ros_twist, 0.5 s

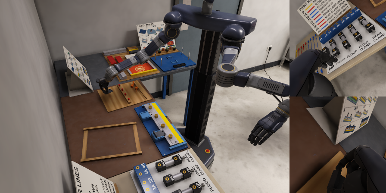R 507 -498 79, 0 0 -100, -6 -100 0, 24, tips 15 20 124, 15 73 125, 6 45 63, -10 41 57, -22 41 51. L 401 559 274, 0 0 -100, -92 38 0, 96, tips 15 12 123, 21 -106 124, 4 -106 125, -13 -107 122, -28 -104 102. Base. Camera 1257 632 1014, -58 -55 -60, -68 73 -1

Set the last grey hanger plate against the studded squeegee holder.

right_twist: {linear: {x: 0.035, y: 0.251, z: 0.040}, angular: {x: -0.01, y: 0.01, z: -0.23}}
right_gripper: {position: 0.009}
right_thumb: {thumb_x: 0.000, thumb_y: 0.000, thumb_z: 0.000}
right_index: {index_x: 0.000, index_y: 0.000, index_z: 0.000}
right_middle: {middle_x: 0.000, middle_y: 0.000, middle_z: 0.000}
right_ring: {ring_x: 0.000, ring_y: 0.000, ring_z: 0.000}
right_little: {little_x: 0.000, little_y: 0.000, little_z: 0.000}
left_twist: {linear: {x: 0.000, y: 0.001, z: 0.000}, angular: {x: 0.00, y: 0.00, z: 0.00}}
left_gripper: {position: 0.096}
left_thumb: {thumb_x: 0.000, thumb_y: 0.000, thumb_z: 0.000}
left_index: {index_x: 0.000, index_y: 0.000, index_z: 0.000}
left_middle: {middle_x: 0.000, middle_y: 0.000, middle_z: 0.000}
left_ring: {ring_x: 0.000, ring_y: 0.000, ring_z: 0.000}
left_little: {little_x: 0.000, little_y: 0.000, little_z: 0.000}
cmd_vel: {linear: {x: 0.000, y: 0.000}, angular: {z: 0.000}}
